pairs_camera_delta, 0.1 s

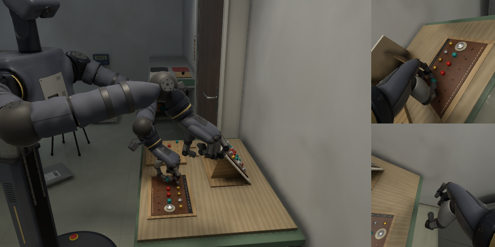R 50 96 733, -1 92 39, 98 9 -18, 28, tips 16 17 107, 16 77 108, 6 43 74, -10 40 66, -21 39 59. L -64 212 1026, -1 92 39, -94 -14 32, 3, tips 18 -34 106, 19 -58 108, 7 -45 63, -10 -42 56, -22 -42 51. Base. Camera 625, 1 -92 -39

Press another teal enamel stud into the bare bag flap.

R: position x=+0 y=+0 z=+0 grip=+1 thumb thumb_x=+0 thumb_y=+0 thumb_z=-1 index index_x=+0 index_y=+0 index_z=+0 middle middle_x=+0 middle_y=+0 middle_z=+0 ring ring_x=+0 ring_y=+0 ring_z=+0 little little_x=+0 little_y=+0 little_z=-1 | L: position x=+1 y=+3 z=+2 rotation rx=+0.0 ry=+0.0 rz=-0.1 grip=-3 thumb thumb_x=+0 thumb_y=-7 thumb_z=-4 index index_x=+1 index_y=+9 index_z=-5 middle middle_x=+0 middle_y=+0 middle_z=+0 ring ring_x=+0 ring_y=+0 ring_z=+0 little little_x=+1 little_y=+0 little_z=+0 | base forward=+0 left=+0 turn_left=+0.0
